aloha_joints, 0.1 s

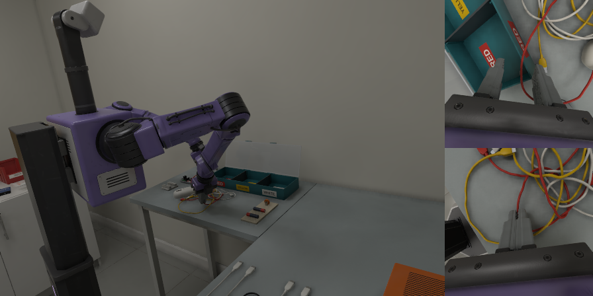R joints 103 25 46 111 80 27 -4, 421 -8 35, 8 44 -89, 99 -17 0, 2. L joints 96 39 61 88 85 51 -87, 592 144 78, 24 -29 -93, -82 45 -35, 45. Torso joints 761. Base. Camera -226 -1012 573, 59 76 -26, 76 -64 -12
[1.680, 0.674, 1.067, 1.540, 1.477, 0.882, -1.525, 0.48, 1.801, 0.433, 0.796, 1.933, 1.391, 0.464, -0.064, 0.02, 0.761, 0.000, 0.000, 0.000]

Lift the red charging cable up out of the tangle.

[1.706, 0.664, 1.082, 1.548, 1.511, 0.934, -1.558, 0.49, 1.801, 0.434, 0.796, 1.934, 1.390, 0.464, -0.063, 0.00, 0.761, 0.000, 0.000, 0.000]
